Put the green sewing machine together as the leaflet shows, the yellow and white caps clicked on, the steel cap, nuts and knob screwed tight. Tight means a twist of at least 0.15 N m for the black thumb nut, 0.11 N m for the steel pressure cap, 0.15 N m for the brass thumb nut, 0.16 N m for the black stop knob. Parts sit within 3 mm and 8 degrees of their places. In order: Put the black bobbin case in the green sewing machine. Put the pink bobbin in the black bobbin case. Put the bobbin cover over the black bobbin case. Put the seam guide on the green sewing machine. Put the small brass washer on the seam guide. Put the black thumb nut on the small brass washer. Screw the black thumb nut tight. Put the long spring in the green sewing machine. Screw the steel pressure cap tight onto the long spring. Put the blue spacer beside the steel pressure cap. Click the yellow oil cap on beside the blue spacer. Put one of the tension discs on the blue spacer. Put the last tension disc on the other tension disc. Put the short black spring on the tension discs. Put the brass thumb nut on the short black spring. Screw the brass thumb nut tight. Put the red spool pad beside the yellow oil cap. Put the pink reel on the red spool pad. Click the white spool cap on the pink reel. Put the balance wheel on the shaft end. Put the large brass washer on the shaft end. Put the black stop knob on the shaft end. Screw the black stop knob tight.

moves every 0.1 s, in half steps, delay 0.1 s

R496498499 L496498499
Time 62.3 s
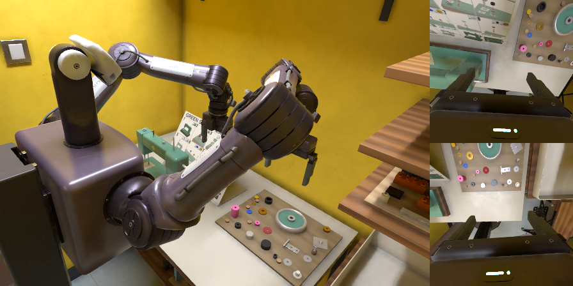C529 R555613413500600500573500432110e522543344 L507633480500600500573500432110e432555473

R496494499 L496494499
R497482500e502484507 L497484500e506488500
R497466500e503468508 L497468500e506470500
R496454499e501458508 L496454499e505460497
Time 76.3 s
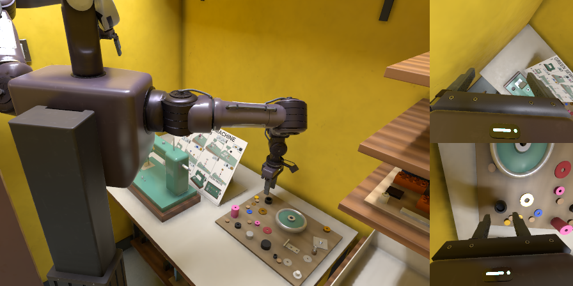C529 R568689490500600500440500420046e555577429 L386571564505592538599499489110e343518474

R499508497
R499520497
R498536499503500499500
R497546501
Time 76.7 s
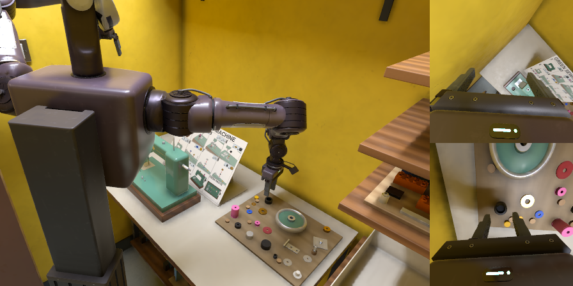C529 R568691490500600499440500420046e555578431 L386571564505592538599499489110e343518474

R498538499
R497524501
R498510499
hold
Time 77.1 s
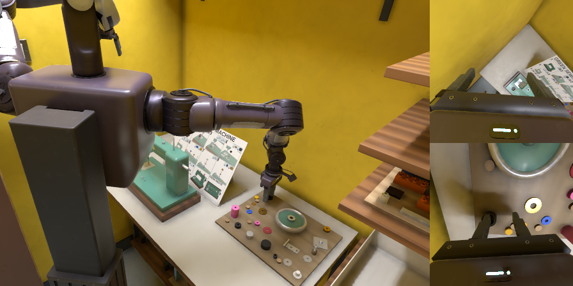C529 R568699490500600500440500420046e554580435 L386571564505592538599499489110e343518474

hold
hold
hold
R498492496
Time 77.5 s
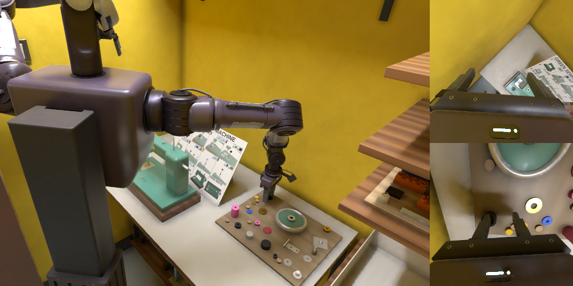C529 R568700490500600501440501420046e554580435 L385571564505592538599499489110e343518474

R498480496
R497462498499500502500
R497448498
R497454498497500501500
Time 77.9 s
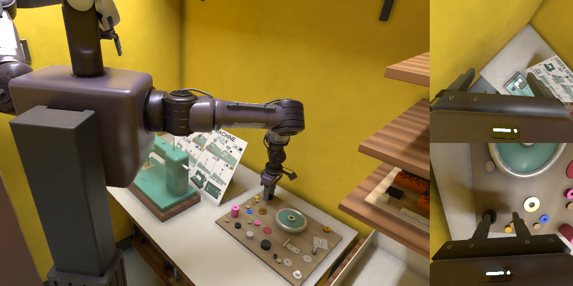C529 R568694490500600500440500420046e555578431 L386571564505592538599499489110e343518474

R497470498
R498486499
R498496499
hold
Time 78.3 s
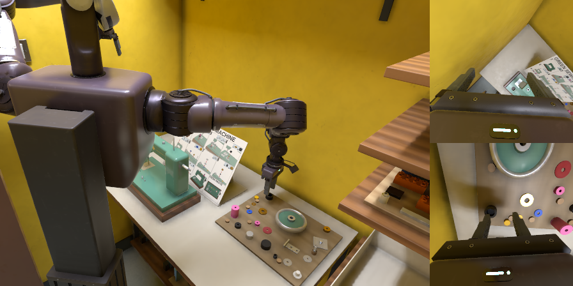C529 R568689490499600499440499420046e555577430 L385571564505592538599499489110e343518474

hold
R502500511
R505504525501500498500
R507506533
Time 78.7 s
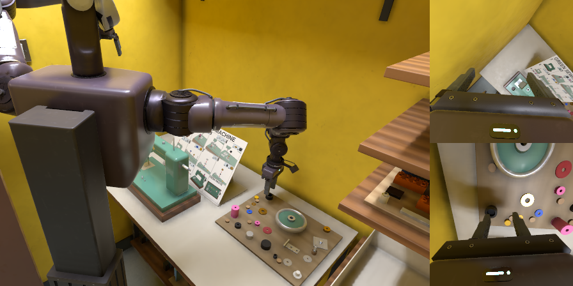C529 R569689491499600499440499420046e555577431 L386571564505592538599499489110e343518474

R508508531
R503514518
R500520504
R499512497
